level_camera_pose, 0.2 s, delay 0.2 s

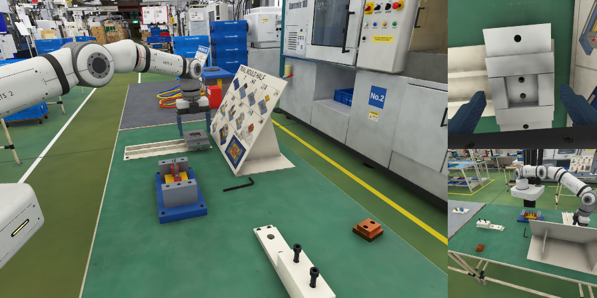R -121 350 971, 1 100 0, 96 -1 27, 93. Base. Camera 405, -2 40 91, 100 4 0
R470587493501600500596499527093 B500500500

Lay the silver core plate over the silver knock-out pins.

R470592493
